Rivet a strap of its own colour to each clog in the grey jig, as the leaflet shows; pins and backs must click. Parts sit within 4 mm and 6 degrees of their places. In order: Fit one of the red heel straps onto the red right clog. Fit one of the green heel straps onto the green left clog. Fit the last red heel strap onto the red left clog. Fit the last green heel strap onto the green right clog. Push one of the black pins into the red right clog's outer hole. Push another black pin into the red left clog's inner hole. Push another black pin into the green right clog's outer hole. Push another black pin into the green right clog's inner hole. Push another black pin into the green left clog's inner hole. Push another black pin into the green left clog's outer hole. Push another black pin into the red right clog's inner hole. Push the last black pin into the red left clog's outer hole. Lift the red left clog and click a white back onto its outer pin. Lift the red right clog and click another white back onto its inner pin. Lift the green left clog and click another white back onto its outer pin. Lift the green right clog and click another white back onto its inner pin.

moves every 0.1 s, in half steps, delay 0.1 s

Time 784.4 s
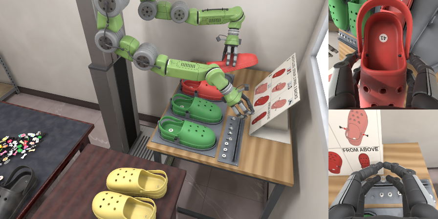C541 R587692461568570477467502406000t518493646i518507646m482513646r482486646e470632491 L582678551490587451499549587111t518564649i518438650m482447652r482554652e511618587

R467452529493506489500 L548452394450468490500m499571479r499429479
R455432546493504484500 L546452393450466490500m499571479r499429479
R447416555494504483500 L544454396450468490500m499571479r499429479
R446408566497502482500 L538460406455472490500m499571479r499429479
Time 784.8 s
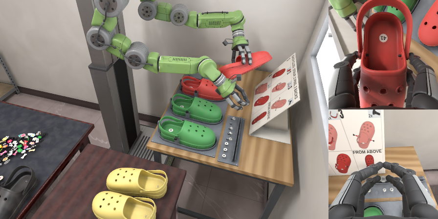C541 R580680468573563472464501407000t518493646i518507646m482513646r482486646e460632494 L593668527509565424485576563111t518564649i518438650m482447652r482554652e511621585

R449408572499498481500 L532466424462476490500m499571479r499429479
R456412581507494481500 L525476445473482491500m499571479r499429479
R460420590514490480500 L517484463481488493500i499579480m499571479r499429479
R471436599522484478500e449504496 L507492483489492496500i499579480m499571479r499429479e498506496
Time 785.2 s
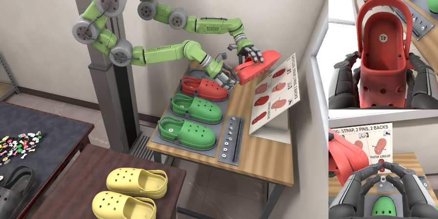C541 R570661484581553475466508406000t518493646i518507646m482513646r482486646e443630497 L600661512524544414482590541110t518564649i518438650m482447652r482554652e510626582

R483454601527480477500e474508497 L500496496i499579480m499571479r499429479e497502498
R502478593530480480500 Li499579480m499571479r499429479
R518496580528482484500 Li499579480m499571479r499429479
R535512555521486487500 Li499579480m499571479r499429479
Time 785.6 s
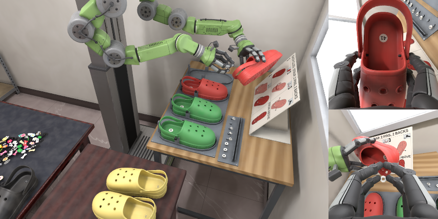C541 R568653504590543495481529406000t518493646i518507646m482513646r482486646e435630496 L601661511527541413482591537110t518564649i518438650m482447652r482554652e509626582

R546520531515490490500 Lm499571479r499429479
R553520512 Li499579480m499571479r499429479
R555516501 Li499579480m499571479r499429479
R548512497 Li499579480m499571479r499429479
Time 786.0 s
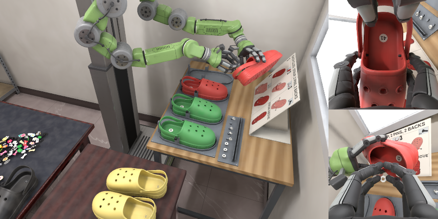C541 R579657510592538503487538408000t518493646i518507646m482513646r482486646e442633497 L601661511527541413482591537111t518564649i518438650m482447652r482554652e509626582

R539512497 Li499579480m499571479r499429479
R527508497 Li499579480m499571479r499429479
R517506498 Li499579480m499571479r499429479
Li499579480m499571479r499429479
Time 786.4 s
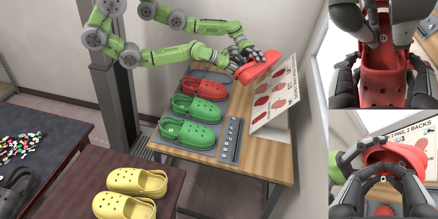C541 R586659509592538504488538408000t518493646i518507646m482513646r482486646e451634498 L601661511527541413482591537111t518564649i518438650m482447652r482554652e509626582

Li499579480m499571479r499429479
Li499579480m499571479r499429479
Li499579481m499571479r499429479
R498498499 Li499579481m499571479r499429479
Li499579481m499571479r499429479
Li499579481m499571479r499429479
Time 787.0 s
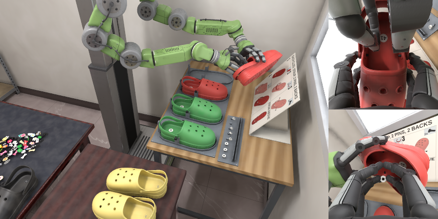C541 R587659509592538504488538408000t518493646i518507646m482513646r482486646e452634498 L601661511527541413482591537111t518564649i518438650m482447652r482554652e509626582

R497498501 Li499579481m499571479r499429479
Li499579481m499571479r499429479
Li499579481m499571479r499429479
Li499579481m499571479r499429479
Lt501448498i499579481m499571479r499429479
Li499579481m499571479r499429479
Li499579481m499571479r499429479
Li499579481m499571479r499428479
Li499579481m499571479r499428479
Li499579481m499571479r499428479
Li499579481m499571479r499428479
Li499579481m499571479r499428479
Li499579481m499571479r499428479
Lt500448498i499579481m499571479
Lm499571479
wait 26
R505502499
R514504499
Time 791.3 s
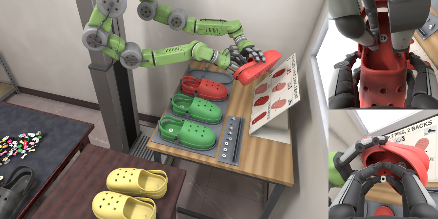C541 R587659509592538504488538408000t518493646i518507646m482513646r482486646e452634498 L601661511527541413482591537111t519564649i518438650m482447652r482554652e509626582

R522506499
R523508497501498498500 Lt500448498
R523504497
R518504497
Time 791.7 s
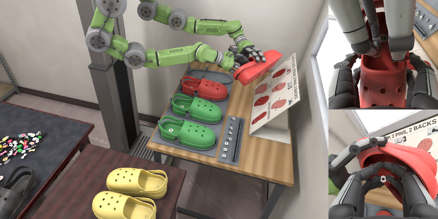C541 R592661509592538505489539409000t518493646i518507646m482513646r482486646e457635498 L601661511527541413482591537111t519564649i518438650m482447652r482554652e509626582

R514504499
R510504499
R504504500
R500504500
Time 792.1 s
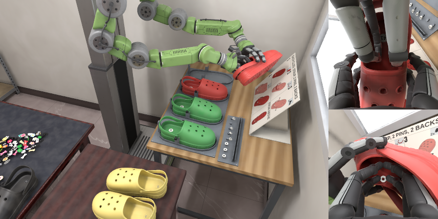C541 R596663509592538505489539409000t518493646i518507646m482513646r482486646e461635498 L601661511527541413482591537111t519564649i518438650m482447652r482554652e509626582

R499504502
R496504502
R496502502
hold
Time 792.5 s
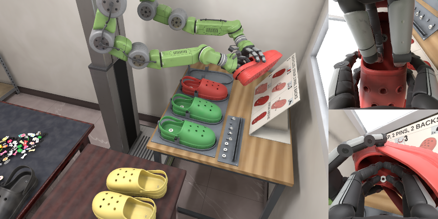C541 R596664509592538505489539409000t518493646i518507646m482513646r482486646e461635499 L601661511527541413482591537111t519564649i518438650m482447652r482554652e509626582

hold
hold
hold
R497500501
hold
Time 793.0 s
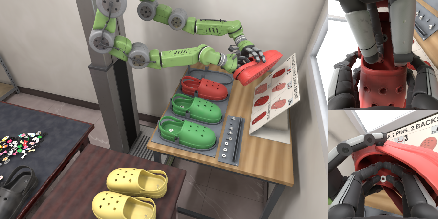C541 R596664509592538505489539409000t518493646i518507646m482513646r482486646e461635499 L601661511527541413482591537111t519564649i518438650m482447652r482554652e509626582

Rt500499499i500500499m500497499r500503499
R497498501t500493500i500507500m500501500r500499500
Rt500490500i500511500m500504500r500496500
Rt500491501i500510501m500504500
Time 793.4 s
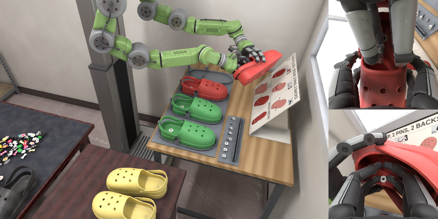C541 R596664509592538505489539409003t518490646i518509645m482514647r482485646e461635499 L601661511527541413482591537110t519564649i518438650m482447652r482554652e509626582

Ri500508501m500504500r500496501
Ri500508502m500502500r500495501
Ri500509502
Ri500509502r500494501 Lt500448498
Ri500510503
Ri500511503r500493502
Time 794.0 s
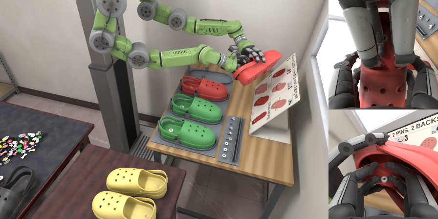C541 R596664509592538505489539408015t518483647i518514646m482518647r482485646e461635499 L601661511527541413482591537111t518564649i518438650m482447652r482554652e509626582

R499496497i500511503r500493502
R501492494i500512502r500492502
R504488493i500512502r500492502
R504486493r500492502
R503486495i500513502
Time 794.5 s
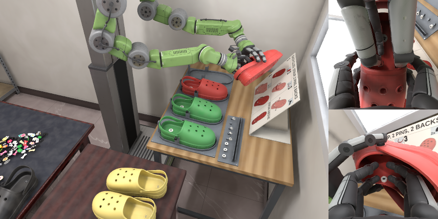C541 R596663509592538505489538408016t518483647i518514646m482518647r482483646e461635498 L601660510527541413482591537110t518564649i518438650m482447652r482554652e509626582

R502490497t500503500i500504502m500497500r500499501
Rt500505500i500498501m500495500r500504500
Rt500505500r500505500
Rt500505500i500496500m500495500r500506499
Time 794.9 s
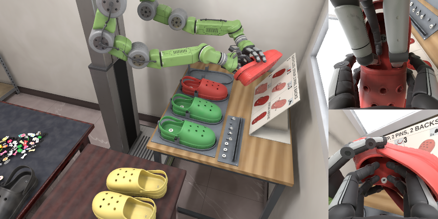C541 R596662508592538504489539408011t518486647i518513646m482515647r482484647e461635498 L601661510527541413482591537111t518564649i518438650m482447652r482554652e509626582

Rt500505500i500496500m500495500r500506500 L495498501500502500500
Rt500505500i500496500m500495500r500506500
Rt500505500i500496500m500495500r500505500
Rt500505500i500496501m500495500r500506500
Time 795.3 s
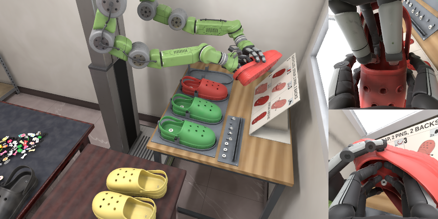C541 R597662508592538504489539409000t518492647i518508646m482510647r482491647e461634498 L601661511527541413482591537111t518564649i518438650m482447652r482554652e509626582

Ri500496500m500495500
R496502502t500504498i500495498m500495498r500505498
R496506502t500505498i500493497m500493497r500507497
R495508504m500494497 L498494499
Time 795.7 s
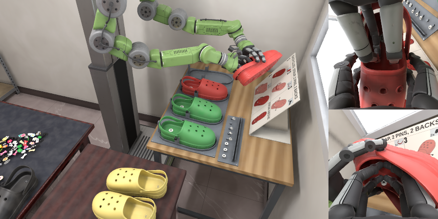C541 R596662508592538505489539409000t518494647i518507647m482507647r482494647e461635498 L601661511527541413482591537111t518564649i518438650m482447652r482554652e509626582

R495506504t500505498 L501490498
R495508504 L501488498
R494510503 L500486496
R492514502t500504498r500505498 L500484496
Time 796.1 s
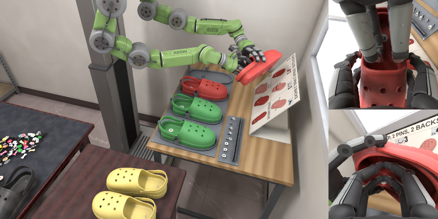C541 R596663509593537505489539409000t518495647i518507647m482506646r482495646e461635499 L601660511526541413482591538110t518565649i518439650m482447652r482554652e509626582

R492518502m500496498r500504498 L503480495t500448498
R490520501r500503498 L503478495i501577481m501570479
R489524503i500494497m500497498 L504474493m501569480r501427479
R489528503m500498498r500502498 L506472494m501568480
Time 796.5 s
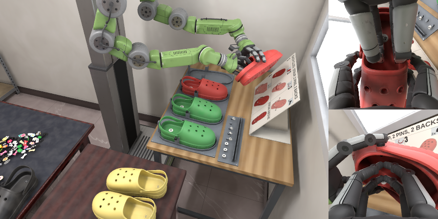C541 R596663509593536505489539409000t518495647i518507647m482505646r482495646e461635499 L601660510526542413482590539111t518566648i518440650m482449652r482555651e510626582

R488530505i500495498m500499499 L507468492t500445498i500577480m500569478r500427479
R486534504t500503498i500495498m500500499r500501499 L508466493m500568479
R485536505 L509464492
R484540504r500501499 L509462492m500566479r500424481
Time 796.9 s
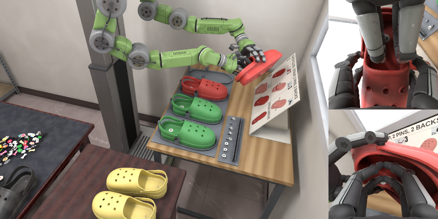C541 R596664509593535505490539409000t518494647i518507647m482505645r482494646e461636499 L601659510525543413482590539111t518570647i518443651m482452652r482559650e510625582

R484542504 L509460492t500441500
Rm500501500
Rm500501500 Lt500439501i500571479r500422481
Rr500502499 Li500571479r500421482
hold
Ri500496498 Lt501439502
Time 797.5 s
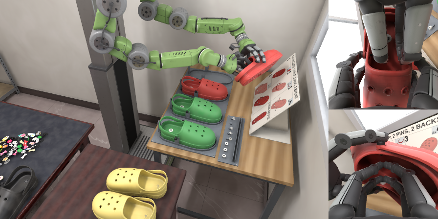C541 R596664509594535505490540409000t518494646i518507647m482505644r482493645e461636499 L601659510525543413482590539111t518574645i518447651m482456652r482563649e510625582

Rr500501500
R485532503
R488522500t500503498 Lt500438502
R492512498
R495502497m500502500r500501499
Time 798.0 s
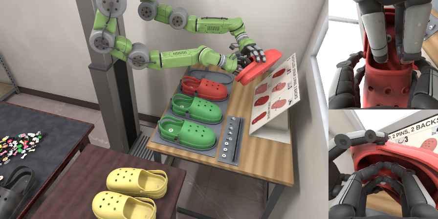C541 R597663509593535505490540409000t518494646i518507646m482505644r482493645e461636499 L602658510526542413482590539111t518574645i518447651m482456652r482563649e510625582

R498494496
R498486496t500502499m500502501
R496482495
R490480497m500501501
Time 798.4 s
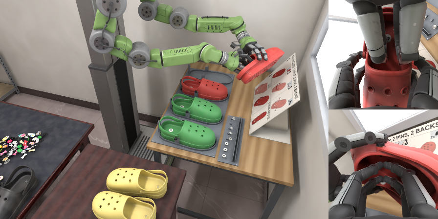C541 R597660508593537505489539409000t518494646i518507646m482506644r482493645e462634498 L602655509526541413482591538111t518574645i518447651m482456652r482562649e511624581

R482480499 Lm500563478
R472478500r500501500
R457480503
R444480505m500499500r500502500 Lr500422483
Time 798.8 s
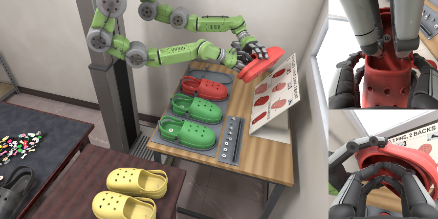C541 R593656508592538505489539409000t518494646i518507646m482507645r482493645e459633498 L603654509527541413482591537111t518573645i518446651m482455652r482562649e511624581

R433480505
R425480505
R422492503494502503500t500499499i500500499m500502500r500498500
R425510503487504506500t500491500i500508500m500509501r500490501
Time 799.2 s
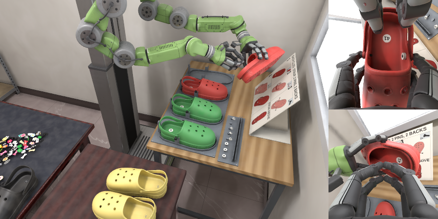C541 R578652509592538504488538408000t518494646i518507646m482508645r482494645e446633497 L603655509527541413482591537111t518573645i518446651m482455652r482562649e511624581

R438542496480508511500t500486500i500514500m500514501r500485501
R453572489471510518500i500513501
R475598479466514522500m500507501r500492501
R496616470465518524500r500497501 L499498502501500498500t500440502
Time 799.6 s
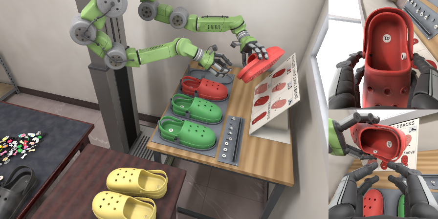C541 R566664507588547491480520404022t518480646i518518646m482520646r482480646e436633495 L603654509527541413482591537111t518573645i518446651m482455652r482562649e511624581

R519622463470520524500t500500501i500501500m500500501r500500501 L494502515513498494500
R533618459478520526500m500499500r500501500 L489508531527496490500m500564478
R543612453487520527500t500501500i500499500 L482510543540494484500i500572479
R548606449496520528500t500501500m500498500r500501500 L481508549549492482500i500572478
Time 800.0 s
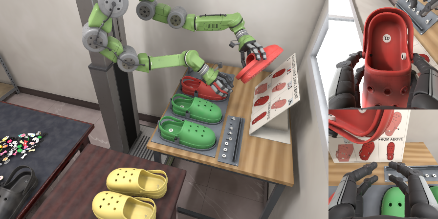C541 R571690498575558469465496406024t518480647i518520647m482521647r482479647e448638498 L602656513531551419486586549111t518573646i518446651m482455652r482561649e508624582

R550592450504518525500t500501500r500501500 L481508549557492482500r500423482
R545576454510516522500r500501500 L481508545561494482500i500573478
R533556463512512516500t500501500i500499500m500499500r500502500 L483508541563494483500m500565477
R521536475510508510500 L483506537563494488500
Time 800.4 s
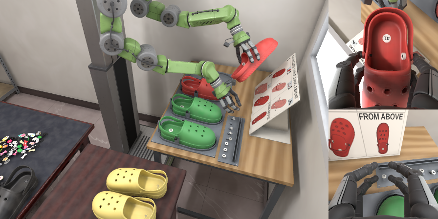C541 R581709487560571462454491411023t518481647i518519647m482519647r482480647e470639501 L598659524543574448492560579111t518573646i518446651m482455652r482561649e499621582

R508516486508504507500r500501500 L485504530565492491500
R500502496e514488499 L485502526566492494500
L486502524565494496500
L485502522565494499500
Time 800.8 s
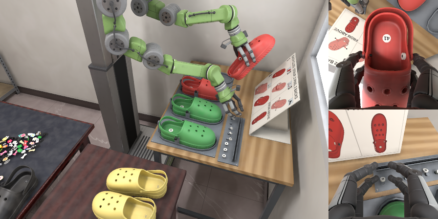C541 R583712485556575464452493412021t518481647i518519647m482519647r482481647e477637500 L596661532549586488490519598111t518573646i518446651m482454652r482561649e498618578

R497502501 L486506520565492503500
L488502516563490506500r500423483
L487504515563490511500
L485504514564490514500
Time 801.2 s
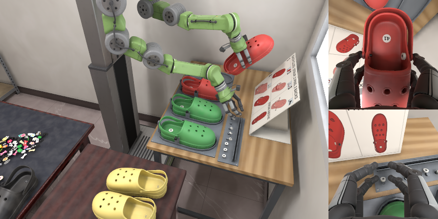C541 R583713485556575464452493412021t518481647i518519647m482519647r482481647e477637500 L594662538545583532485472595111t518573646i518446651m482454652r482561650e504615568

L483504513563490515500
L483504513560488516500
L485504514554488518500t501441502r500424483
L485504514549488519500
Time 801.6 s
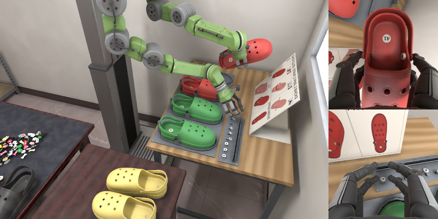C541 R583713485556575464452493412021t518481647i518519647m482519647r482481647e477637500 L590663542532564570484431571111t518573646i518446651m482454652r482561650e514610553

L487504511539488516500
L490504510531490514500
L491502508522494510500
L492500507513496505500
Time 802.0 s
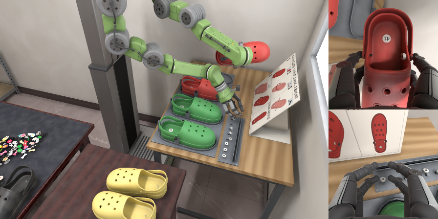C541 R583713485556575464452493412021t518481647i518519647m482519647r482481647e477637500 L588664544519545587488413548111t518573646i518446651m482454652r482561650e524607541

L494498503505498503500
L496498502
Re504498500 Le492540509
hold
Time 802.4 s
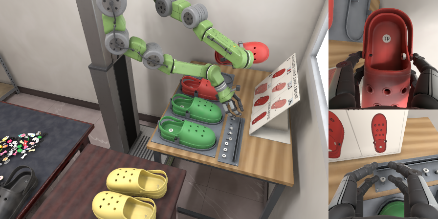C541 R583713485556575464452493412021t518481647i518519647m482519647r482481647e477637500 L588664545517542589490411544111t518573646i518446651m482454652r482561650e526607539

hold
hold
Lt501442502
hold
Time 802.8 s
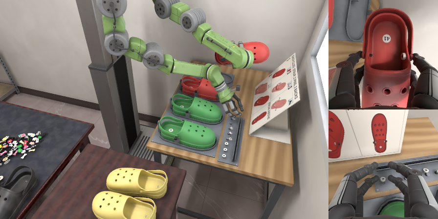C541 R583713485556575464452493412021t518481647i518519647m482519647r482481647e477636500 L588664545517542589490411544111t518573646i518446651m482454652r482561650e525612541

hold
R499498502
hold
hold
hold
hold
hold
hold
hold
hold
hold
hold
hold
hold
Li500574477
hold
hold
hold
hold
hold
hold
hold
Lr500425483
hold
hold
Lt500443502
hold
hold
hold
hold
hold
Lt501443502
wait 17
R499506502498494499500
R499516502498490496500
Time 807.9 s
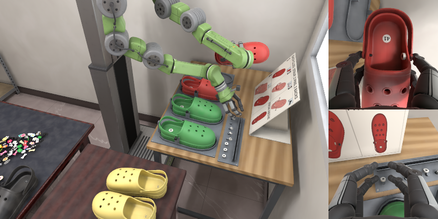C541 R584713485556575464453493412021t518481647i518519647m482519647r482481647e477636500 L588664545517542589490411544111t518573646i518446651m482454652r482561650e525612541

R497522501498490496500
R497522501499492497500 Li499575477r499425483
R499520502499494497500 Lm499566477r499425483
R497516501 Lt501444502i499575477m499566477r499425483
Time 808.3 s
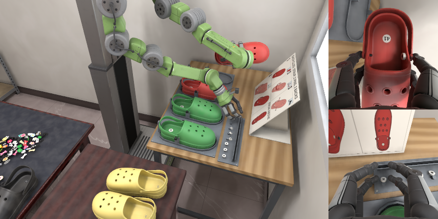C541 R584718485560573467459493409021t518481647i518519647m482519647r482481647e476638500 L588664545517542589490411544111t518573646i518446651m482454652r482561650e525612541

R497510501500498500500 Li499575477m499566477r499425483
R497506501 Li499575477m499566477r499425483
Li499575477m499566477r499425483
Li499575477m499566477r499425483
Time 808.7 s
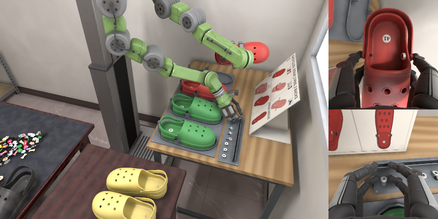C541 R584720485560573468460493409021t518481647i518519647m482519647r482482647e477639500 L588664545517542589490411544111t518573646i518446651m482454652r482561650e525612541

Rt500503500i500497500m500497500r500503500 Li499575477m499566477r499425483
Rt500505500i500495500m500494500r500505500 Li499575477m499566477r499425483
Rt500505500i500495500 Li499575477m499566477r499425483
Rt500505500i500495500m500494500r500505500 Li499575477m499566477r499425483
Rt500505500i500495500m500494500r500505500 Li499575477m499566477r499425483
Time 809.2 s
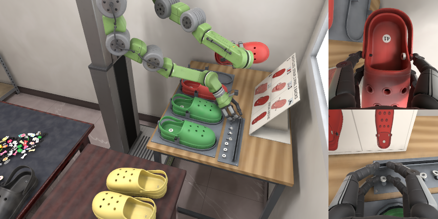C541 R584720486560573468460493409012t518486647i518514647m482514647r482485647e477639500 L588664545517542589490411544111t518573646i518446651m482454652r482561650e525612541

Rt500505500i500495500m500499500r500501500 Li499575477m499566477r499425483
Rt500505500i500495500 Li499575477m499566477r499425483
Rt500505500i500495500m500500499 Li499575477m499566477r499425483
Rt500505500i500495500m500499499 Li499575477m499566477r499425483
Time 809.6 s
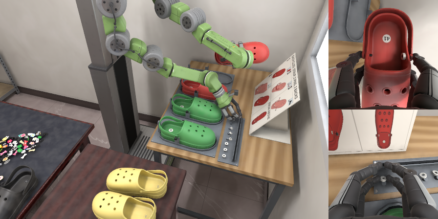C541 R584720485560573468460493409001t518492647i518509647m482514648r482486647e477639500 L588664545517542589490411544111t518573646i518446651m482454652r482561650e525612540

Rt500502498i500497498m500493497r500505498 Li499575477m499566477r499425483
Rt500504497i500492495m500488495r500510496 Li499575477m499566477
R497496501t500501498i500496497m500492497r500506498 Li499575477m499566477r499425484
R499492502m500493498 Li499575477m499566477r499425484
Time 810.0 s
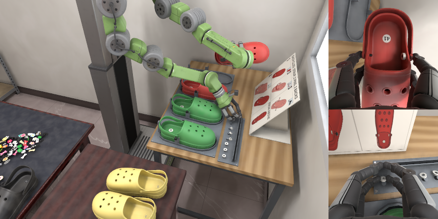C541 R584720485560573468460493409000t518494646i518506646m482513646r482486646e477639500 L588664545517542589490411544111t518573646i518446651m482454652r482561650e525612540

R499484502 Li499575477m499566477r499426484
R499480502 Li499575477m499566477r499426484
R497482501 Li499575477m499566477r499426484
R499486502i500497499 Li499575477m499566477r499426484
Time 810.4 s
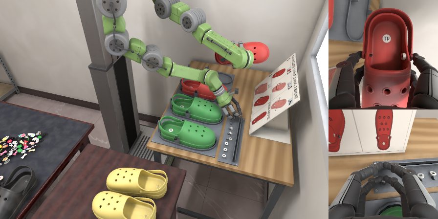C541 R583718485560573468460493409000t518493646i518506646m482507645r482491645e476639500 L588664545517542589490411544111t518573646i518446651m482454652r482561650e525612541

Rt500500501i500500501m500501502r500499502 Li499575477m499566477r499426484
Rt500503501i500498501m500499502r500501502 Li499575477m499566477r499426484
Rr500502502 Li499575477m499566477r499426484
Ri500497500m500497500r500505500 Li499575477m499566477r499426484
